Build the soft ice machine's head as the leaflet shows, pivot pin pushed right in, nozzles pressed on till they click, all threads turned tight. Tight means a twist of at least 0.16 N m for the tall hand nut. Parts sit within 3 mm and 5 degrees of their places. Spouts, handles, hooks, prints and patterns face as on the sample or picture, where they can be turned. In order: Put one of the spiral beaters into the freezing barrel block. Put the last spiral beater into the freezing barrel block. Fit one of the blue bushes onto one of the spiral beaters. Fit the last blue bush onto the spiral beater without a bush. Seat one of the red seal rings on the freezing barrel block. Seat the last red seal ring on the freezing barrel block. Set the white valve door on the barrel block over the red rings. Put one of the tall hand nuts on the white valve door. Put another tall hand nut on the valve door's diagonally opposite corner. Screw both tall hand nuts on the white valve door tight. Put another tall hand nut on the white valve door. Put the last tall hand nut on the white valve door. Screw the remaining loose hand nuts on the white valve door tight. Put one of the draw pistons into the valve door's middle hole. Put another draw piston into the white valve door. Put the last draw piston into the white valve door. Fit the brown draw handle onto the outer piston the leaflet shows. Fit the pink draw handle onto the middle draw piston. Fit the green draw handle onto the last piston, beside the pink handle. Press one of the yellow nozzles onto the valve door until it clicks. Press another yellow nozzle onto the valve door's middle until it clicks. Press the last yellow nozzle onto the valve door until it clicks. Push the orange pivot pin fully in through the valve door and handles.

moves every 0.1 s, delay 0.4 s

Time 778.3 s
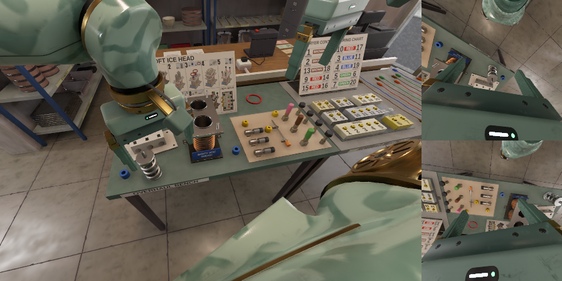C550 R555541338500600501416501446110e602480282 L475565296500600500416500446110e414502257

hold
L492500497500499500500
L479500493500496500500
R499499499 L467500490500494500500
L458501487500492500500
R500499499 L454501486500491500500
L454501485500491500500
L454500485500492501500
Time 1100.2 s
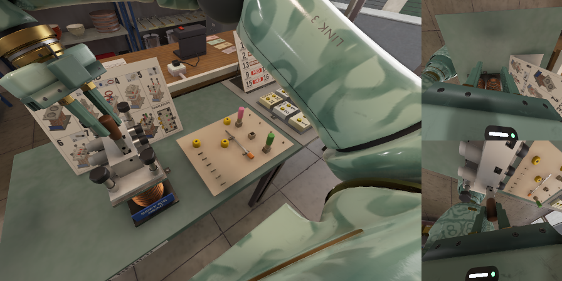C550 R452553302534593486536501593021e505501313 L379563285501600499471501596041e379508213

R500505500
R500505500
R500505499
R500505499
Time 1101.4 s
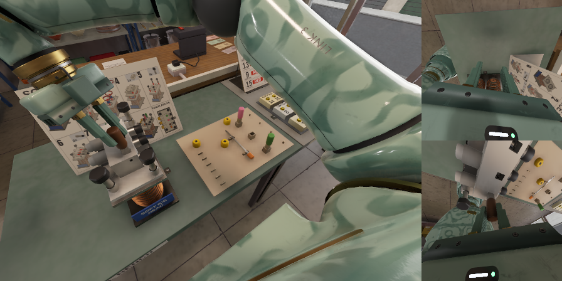C550 R452560302534593486536501593021e505505315 L379563285501600499471501596041e379508213

hold
hold
R500500500500500500510
R500500500500500501509
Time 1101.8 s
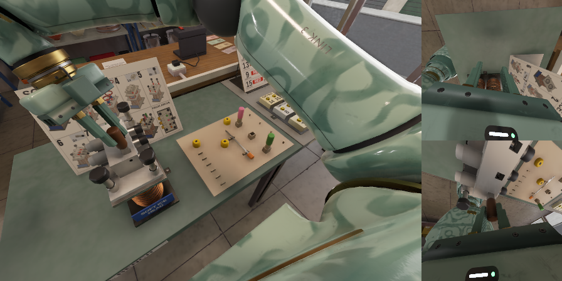C550 R452560302534593486536501593021e505505315 L379563285501600499471501596041e379508213

hold
hold
R500499499
R500493499
R500486499
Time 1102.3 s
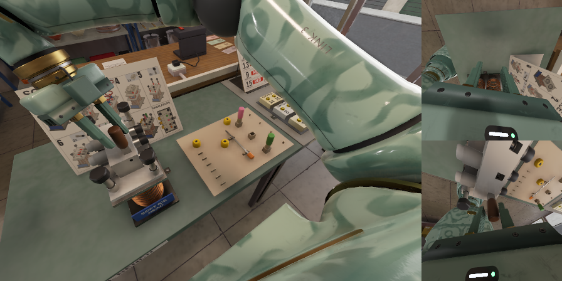C550 R452560302534593486536501593030e505505315 L379563285501600499471501596041e379508213

R501480500
R502476500
R506471504500499500500
R512469510500498499510
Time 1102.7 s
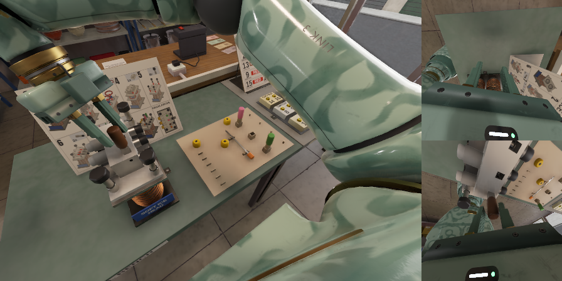C550 R452557302534593486536501593030e505504314 L379563285501600499471501596041e379508213

R521483520500498499500
R530504528500498500500
R534517532
R534521532500499500500
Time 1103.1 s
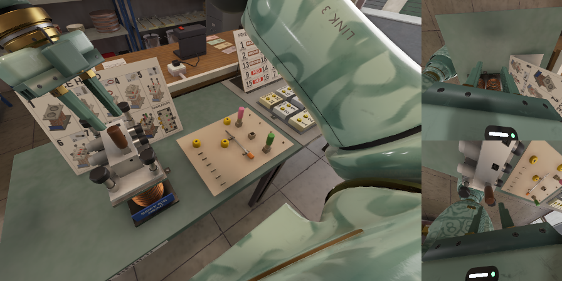C550 R454546303534593487535501594030e507498312 L379563285501600499471501596041e379508213

R533522531500498499500
R533521530500498499500
R533521531500498500500
R533521531500498500500
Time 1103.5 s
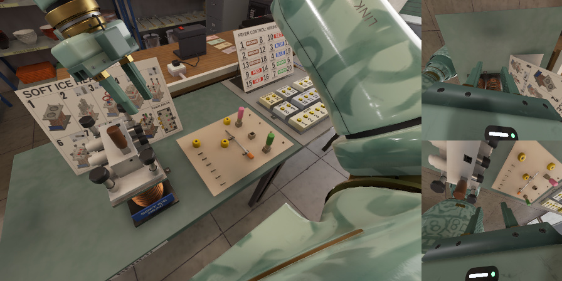C550 R467549316534593487533501594040e518496318 L379563285501600499471501596041e379508213

R533521531500498500500
R533522531501498500500
R533522531501498500500
R532521531
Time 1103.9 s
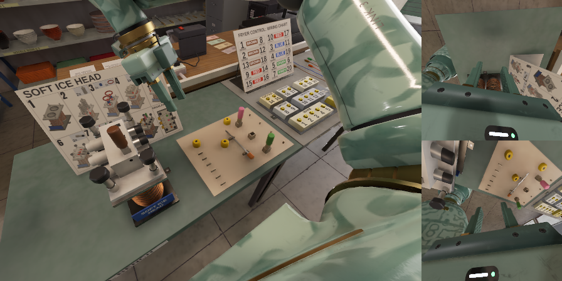C550 R483560331535593488530501596040e535501328 L379563285501600499471501596041e379508213

R532521531500498500500
R533521531
R533521531501498499500
R533521531
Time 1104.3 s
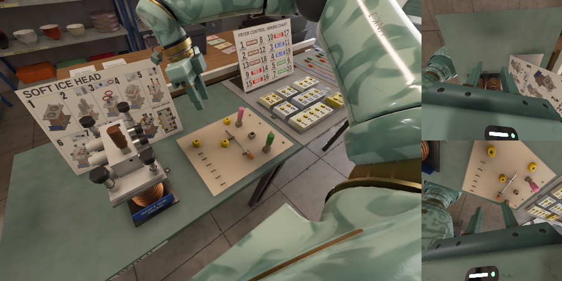C550 R496569344535593489527501596040e544505331 L379563285501600499471501596041e379508213

R533521531500498500500
R532521531
R532521532501498500500
R532521531501498500500
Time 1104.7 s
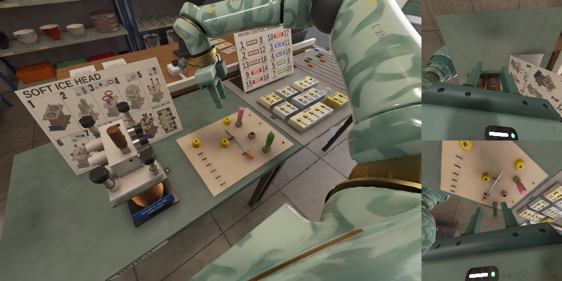C550 R511579358536593490525501597040e554510333 L379563285501600499471501596041e379508213

R526517525e509516502
R518512517501499500500e508516502
R510506509501499500500e505509501
R503502503e502503500
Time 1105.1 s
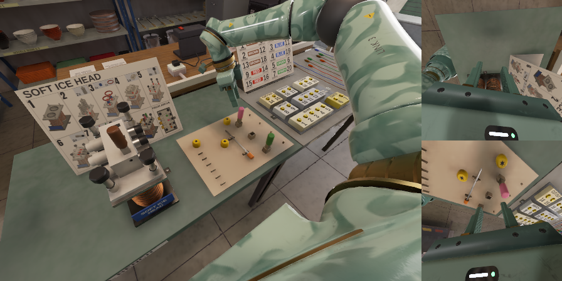C550 R526588372536593491522501598040e560516334 L379563285501600499471501596041e379508213

Re500500500
R500499499
R500500499
R499508499
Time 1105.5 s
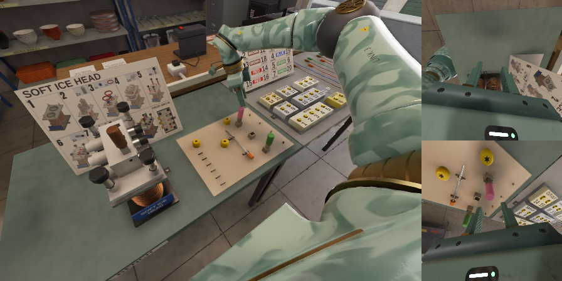C550 R533593378536593492521501598040e563521335 L379563285501600499471501596041e379508213

R498519498
R499525498
R499525499
R500521500
R500514500
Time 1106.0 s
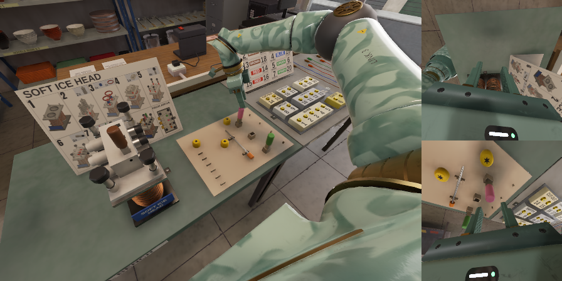C550 R532598378536593492521500598040e562524336 L379563285501600499471501596041e379508213

R500507499
hold
hold
R500499500500499500460
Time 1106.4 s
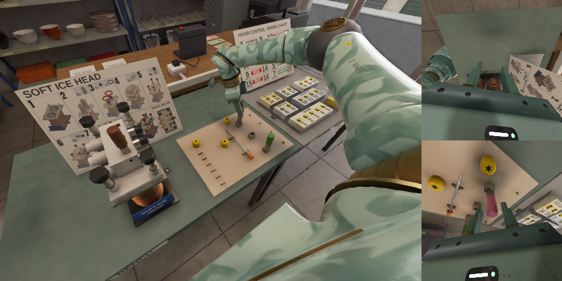C550 R532606378537593492521500598040e561528336 L379563285501600499471501596041e379508213

hold
hold
hold
hold
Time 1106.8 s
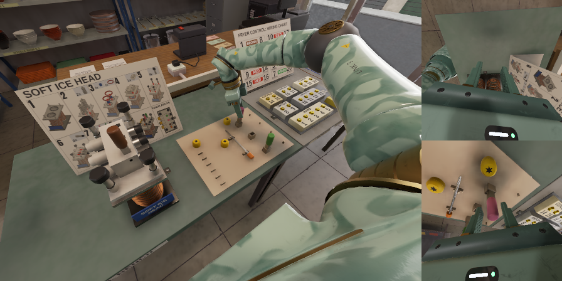C550 R532607378536593492520500598031e561529336 L379563285501600499471501596041e379508213

hold
R501484499
R498469498
R485466488
R472469476
R466471472
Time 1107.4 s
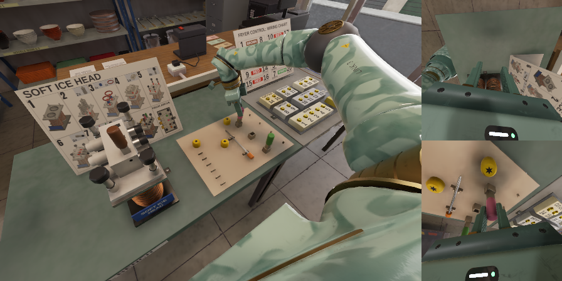C550 R532607378537593492520500598021e561529336 L379563285501600499471501596041e379508213

R466472472499501500500
R465471471
R465471471
R466471472
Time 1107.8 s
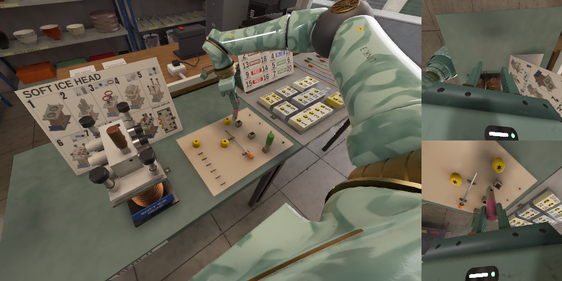C550 R524592372536593493520500598021e561521335 L379563285501600499471501596041e379508213

R465471472
R465471472
R466472472
R466471472
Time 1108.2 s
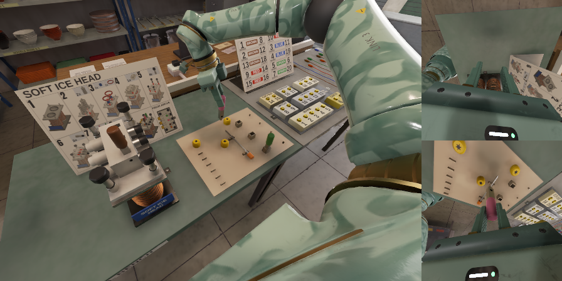C550 R506578358536593492520501598021e551512334 L379563285501600499471501596041e379508213

R465471472500500499500
R465471472
R466472471
R466472472
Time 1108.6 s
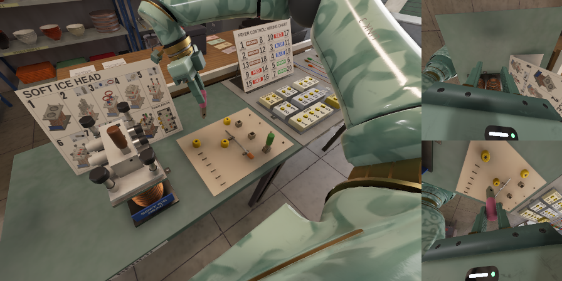C550 R492567347536593492520501598021e543507331 L379563285501600499471501596041e379508213

R465473472
R464475472
R463479470
R462490469
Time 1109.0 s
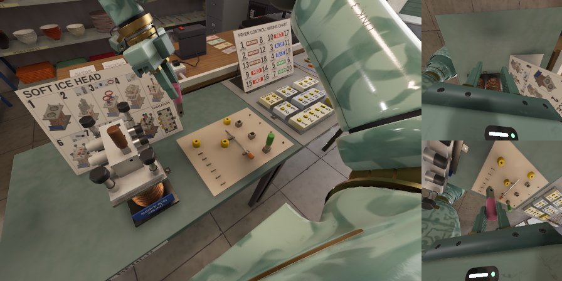C550 R476554335537593492520500598021e529500325 L379563285501600499471501596041e379508213

R463500469
R470505476
R480506484501501501500
R491504492
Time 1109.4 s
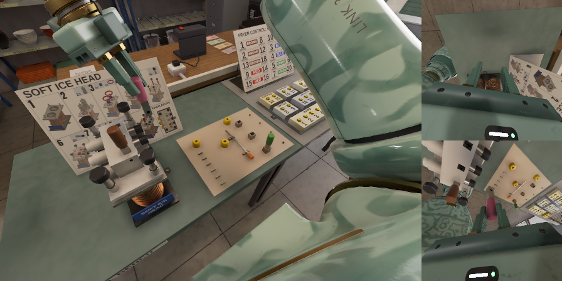C550 R457544320537593492520501598021e508495311 L379563285501600499471501596041e379508213

R498501498500500500500
hold
hold
hold
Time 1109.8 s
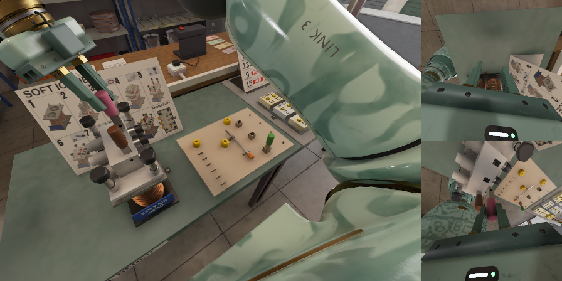C550 R448546312536593492521500598021e500498305 L379563285501600499471501596041e379508213

R500502500
R499504500
R498504500
R498504500500500501500
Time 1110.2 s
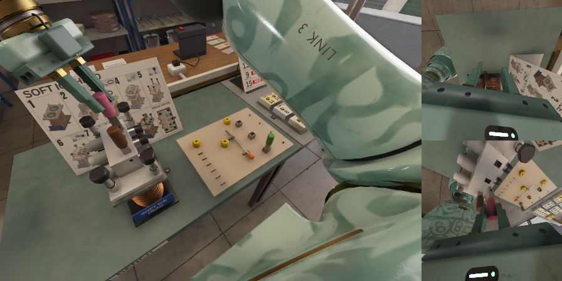C550 R447546312537593492521500598021e499499304 L379563285501600499471501596041e379508213

R498504499
R498504499
R498505499
R498505500500499500500
